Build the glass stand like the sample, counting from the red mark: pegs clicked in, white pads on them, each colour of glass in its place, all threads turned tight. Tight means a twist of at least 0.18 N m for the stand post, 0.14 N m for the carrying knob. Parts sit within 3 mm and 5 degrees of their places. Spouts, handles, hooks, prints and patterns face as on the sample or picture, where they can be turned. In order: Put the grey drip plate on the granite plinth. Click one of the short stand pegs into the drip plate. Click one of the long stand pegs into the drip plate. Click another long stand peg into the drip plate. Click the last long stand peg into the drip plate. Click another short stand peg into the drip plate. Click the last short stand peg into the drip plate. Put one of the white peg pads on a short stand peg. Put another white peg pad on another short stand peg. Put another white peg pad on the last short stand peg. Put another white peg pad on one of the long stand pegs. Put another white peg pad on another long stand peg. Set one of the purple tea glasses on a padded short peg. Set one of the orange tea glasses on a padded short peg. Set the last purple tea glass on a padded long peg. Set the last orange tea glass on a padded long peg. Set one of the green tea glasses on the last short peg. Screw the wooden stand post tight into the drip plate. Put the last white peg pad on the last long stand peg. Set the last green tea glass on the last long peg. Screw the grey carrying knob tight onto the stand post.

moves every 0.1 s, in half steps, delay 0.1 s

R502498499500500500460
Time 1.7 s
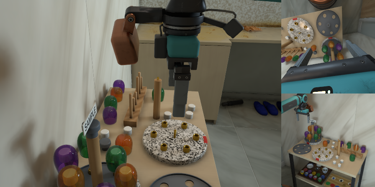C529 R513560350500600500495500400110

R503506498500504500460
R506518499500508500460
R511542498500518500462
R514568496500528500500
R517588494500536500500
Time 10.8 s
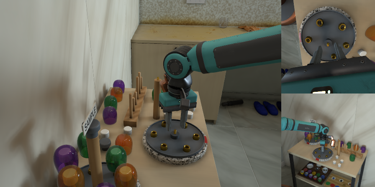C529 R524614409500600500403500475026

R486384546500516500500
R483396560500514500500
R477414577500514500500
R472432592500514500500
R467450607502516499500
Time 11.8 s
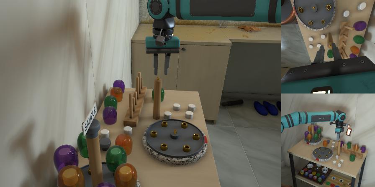C529 R511588452500600499400500499026

R463516623503516501500
R462522622503516501500
R463528619501516502500
R463536619500516500500
R465548615500516500500
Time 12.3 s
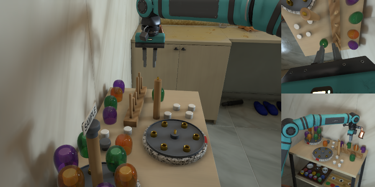C529 R503593477500600500401500510026

R468560604502516499500
R476570583503514501500
R482572558501512502500
R489560532501510502500
R497544514
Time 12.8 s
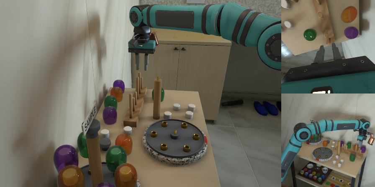C529 R497609497500600499402500522026

hold
R503506498
hold
R502498499
hold
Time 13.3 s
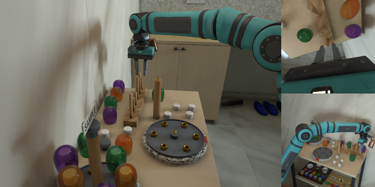C529 R496612498500600500403500523026

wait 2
R502514499
R503532498
R502546499
R502544499
R502530499
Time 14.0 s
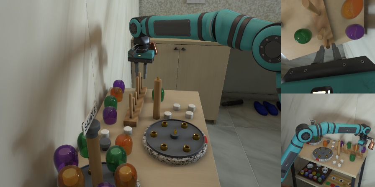C529 R496618498500600500403500523026

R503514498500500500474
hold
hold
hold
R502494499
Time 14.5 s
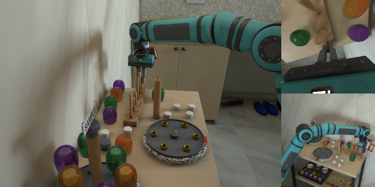C529 R497622498500600500403500523011

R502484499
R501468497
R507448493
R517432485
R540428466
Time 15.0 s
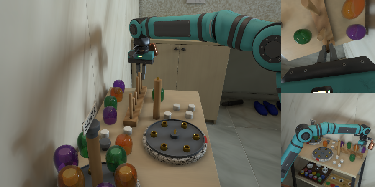C529 R498613497500600500403500523012

R563434445
R579448426
R586462415
R584476407
R580482402
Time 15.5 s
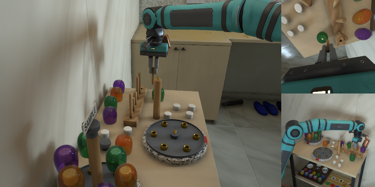C529 R514604482499600500403499523011

R575488396
R569490390
R561494385
R555496382
R546500380
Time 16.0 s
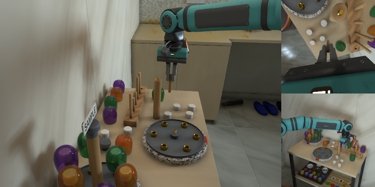C529 R528603457500600500403500523011

R541504379
R533508377
R526514378
R518524391
R513530410
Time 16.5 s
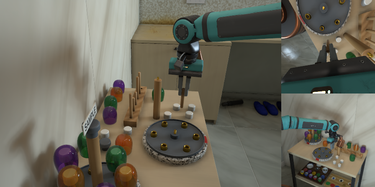C529 R535606431500600500403500523011

R506532440
R503528467
R503516486500502500500
hold
hold
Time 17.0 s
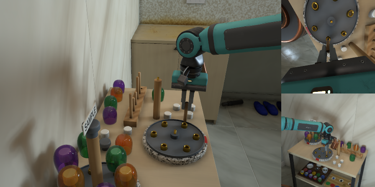C529 R536611423500600500403500524011

hold
R500504500
R500512500498500501500
R502518499
R501520497
R502522496
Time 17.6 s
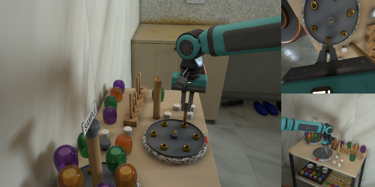C529 R536614423500600499403500524011

R501524497
R502526499
R502528499
R502522499
hold
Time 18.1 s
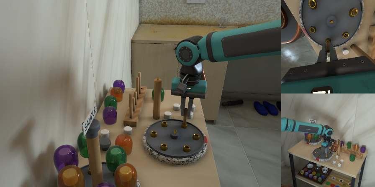C529 R536618423499600499403500524011

R502510499
R502504499
hold
R502502499
hold
hold
R502502499500500500511
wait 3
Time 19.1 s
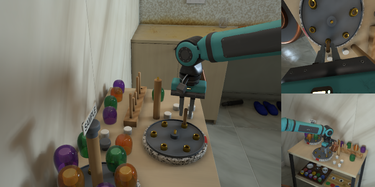C529 R536619423500600499403500524022

R503490498
R501476497
R501454502
R501432506
R499424529
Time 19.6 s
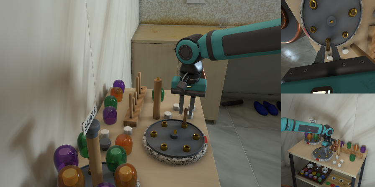C529 R535614423500600499403500524022

R493434561
R482452593500500500504
R474468614
R465478620
R458482619
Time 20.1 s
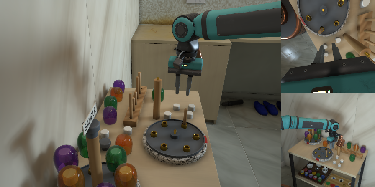C529 R532602441500600499403500524026

R448482614
R439480610
R428480605
R420482598503500501500
R413482591
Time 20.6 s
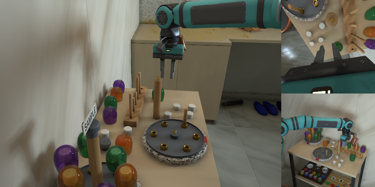C529 R518598466500600499403500524026

R406482584
R408490573
R414506559
R435518540
R460524522
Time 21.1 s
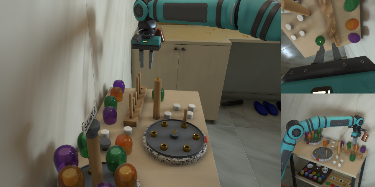C529 R497598485500600500403500524026

R484520508
hold
hold
hold
hold
R501514497
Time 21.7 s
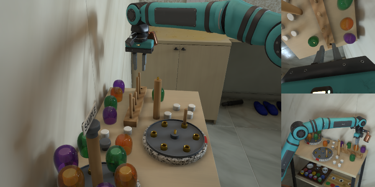C529 R495601486500600500403500524026

R501534497
R501546497
R501546497
R501530497
R502514499500500500474
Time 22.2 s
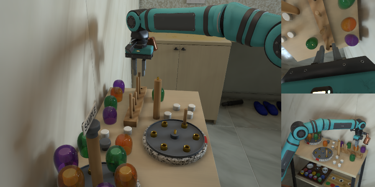C529 R494610486500600500403500524026

hold
hold
hold
R501494497
R501484497
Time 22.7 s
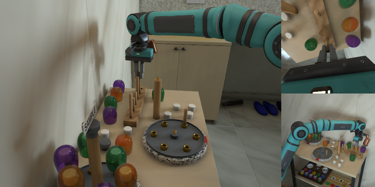C529 R494610486500600500403500524011

R502468496
R510444496
R521426492
R550422479
R579430464
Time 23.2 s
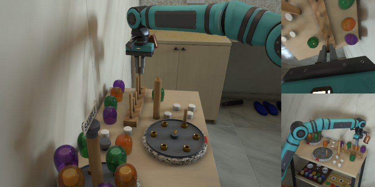C529 R498599485500600500403500524011

R601450447
R607468437
R603486423
R592496409
R573500394
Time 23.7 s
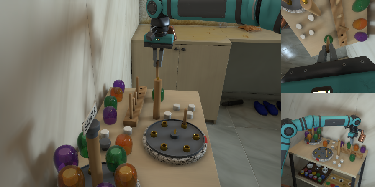C529 R518593472499600500403499524011

R552500382
R526500374
R503500371
R483502372
R470506378
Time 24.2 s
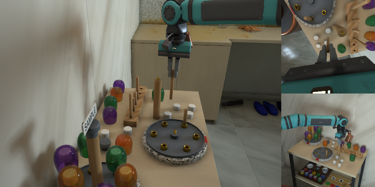C529 R525594442500600500403500524011

R464514391
R465524411
R474528443
R486528469
R495518489
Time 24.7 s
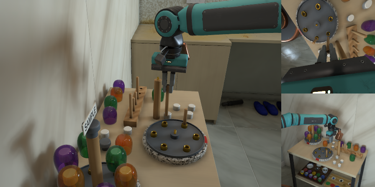C529 R518598425500600500403500524011

hold
hold
hold
R502504499
R502512499
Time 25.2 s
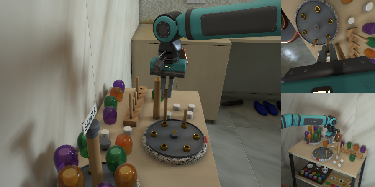C529 R518600425500600500403500524011

R502518499
R501520497
R501522497
R501524497
R503526498
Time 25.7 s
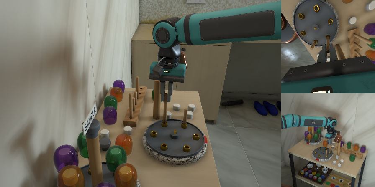C529 R518606425500600500403500524011

R502530499
R502526499
R502520499
R502510499
R502504499
hold
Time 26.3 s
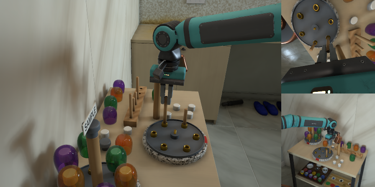C529 R518607425500600500403500524011

hold
R502502499500500500511
hold
hold
hold
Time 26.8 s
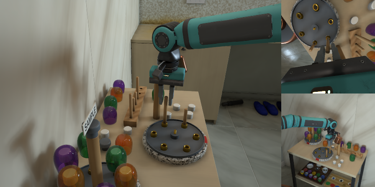C529 R518608425500600499403500524022

R503494498
R502484499
R502470499
R500442500
R499422506503498501500
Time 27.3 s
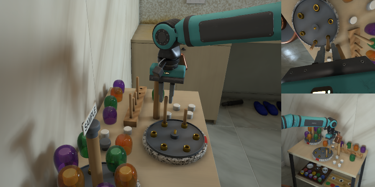C529 R518603425500600499403500524022

R486416527503496501500
R475426551500494500504
R460448576499494498500
R451464593500494500500
R448480602500494500500
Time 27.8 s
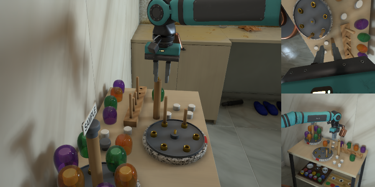C529 R510588440500600500402500520026

R447492605500492500500
R447502605500492500500
R446510603501494502500
R447520601501494502500
R451532596501494502500
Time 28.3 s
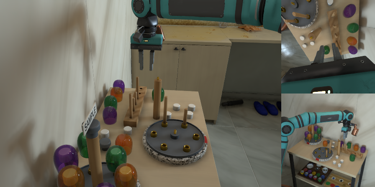C529 R499590461500600500401500515026

R463544577500494500500
R472552554
R486544527503496501500
R494532513
R501516502
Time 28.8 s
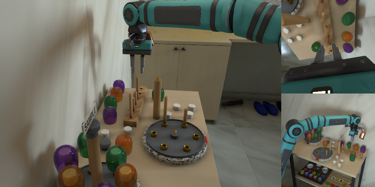C529 R493600473500600500401500511026

R502506499500500500500
hold
hold
R502516499
R502534499
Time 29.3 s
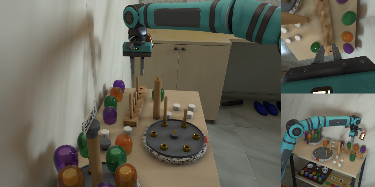C529 R493602473500600500401500511026

R502548499
R502544496
R502530496
R502512496500500500474
R502502499
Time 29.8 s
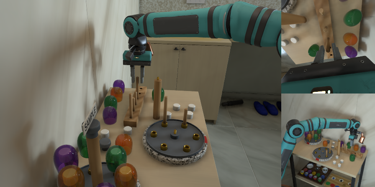C529 R493610473500600500401500511013

hold
hold
R502496499
R502486499
R502470499
R502444496
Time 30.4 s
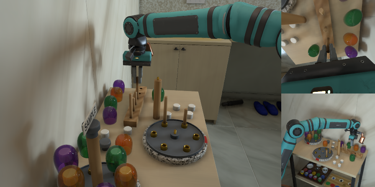C529 R493609473500600500401500511011

R504424491
R507408477
R509404461
R515416437
R522436416
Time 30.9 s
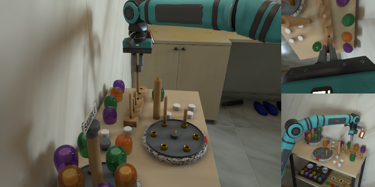C529 R494592469500600500401500511011

R526464397
R527486387
R528506382
R528518382
R528524382
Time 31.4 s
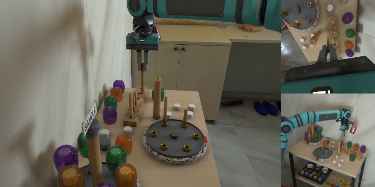C529 R500588443500600500401500511011

R529526383
R529528383
R529528386
R524530398
R520530415
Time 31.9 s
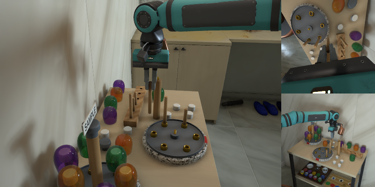C529 R505595418500600500401500511011

R515528444
R509524469
R505514485
hold
hold
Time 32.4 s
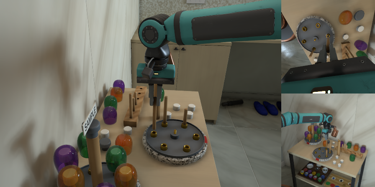C529 R507600410500600500401500511011

hold
R501504497
R501512497
R501518497
R502522499
R502522499
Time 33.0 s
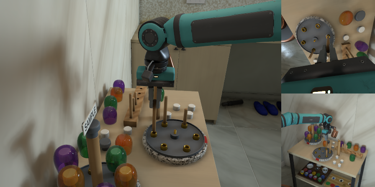C529 R507603410500600500401500511011

R502524499
R502526499
R502528499
R502524499
R502518499
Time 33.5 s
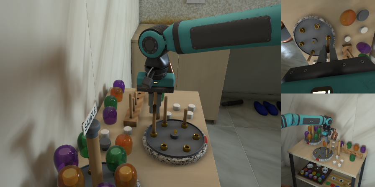C529 R507607410500600500401500511011

R502512499
R502506499
R502504499
hold
hold
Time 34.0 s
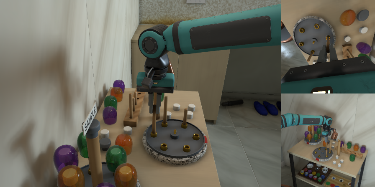C529 R507607410500600500401500511011

R502504499501500502512
hold
hold
hold
R502490496
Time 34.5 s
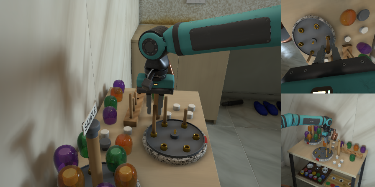C529 R507608410500600500401500511023

R501478497
R502460499
R500440500
R494434509
R481442526
